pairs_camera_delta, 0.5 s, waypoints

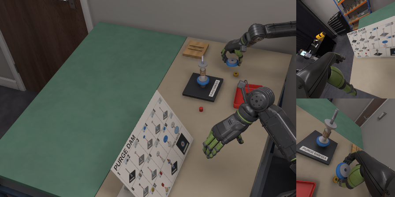R 408 -182 2047, 10 70 71, -84 -33 44, 52, tips 16 10 124, 23 78 125, 6 78 126, -10 41 58, -21 40 53. L 245 152 1368, 10 70 70, 97 -22 8, 96, tips 15 12 123, 21 -106 124, 4 -106 125, -13 -107 122, -28 -104 102. Base. Camera 1459, -10 -70 -70

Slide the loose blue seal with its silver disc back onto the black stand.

R: position x=-75 y=-51 z=-84 rotation rx=-0.1 ry=+0.0 rz=-0.1 grip=-15 thumb thumb_x=+1 thumb_y=+13 thumb_z=-1 index index_x=-1 index_y=-6 index_z=-1 middle middle_x=+0 middle_y=-7 middle_z=-1 ring ring_x=-1 ring_y=+1 ring_z=-1 little little_x=+0 little_y=+1 little_z=-1 | L: position x=-1 y=+0 z=+0 | base forward=+0 left=+0 turn_left=+0.0
